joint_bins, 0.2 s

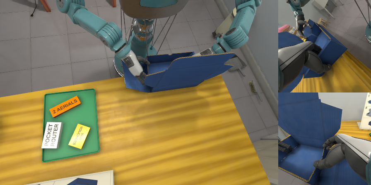R joints 13 36 -21 117 46 -53 52, 461 -129 895, 1 71 -70, 100 -6 -5, 63, tips 21 9 125, 23 86 125, 4 88 125. L joints 46 38 -54 99 72 -60 -55, 473 113 847, 26 -1 -97, 5 100 0, 31, tips 15 -28 124, 21 -75 125, 4 -72 125. Torso joints 317. Base. Camera 719 -303 1449, -28 19 -94, 23 97 12

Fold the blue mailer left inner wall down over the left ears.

128 128 128 128 128 128 128 173 128 128 128 128 128 128 128 128 128 128 128 128 127 128 128 127 75 128 123 127 128 131 127 128 125 128 128 128 128 128
